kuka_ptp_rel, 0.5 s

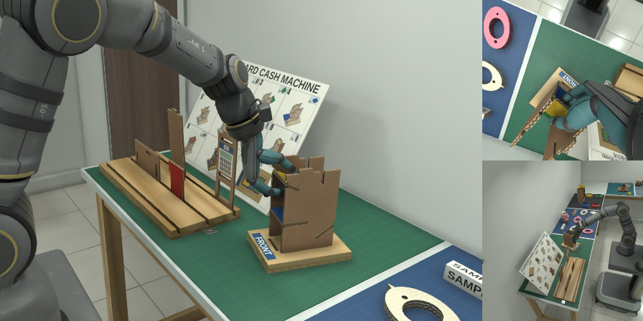R joints 9 16 26 105 -34 47 -121, 533 29 121, 80 -38 -47, -45 16 -88, 17, tips 12 24 104, 17 54 105, 3 54 105. Torso joints 486. Base. Camera 34 -547 473, 52 76 -38, 83 -56 3

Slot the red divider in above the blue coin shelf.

PTP_REL {A1 -4.11, A2 -6.50, A3 1.29, A4 4.12, A5 4.76, A6 1.95, A7 22.83}
GRIP(17.6)
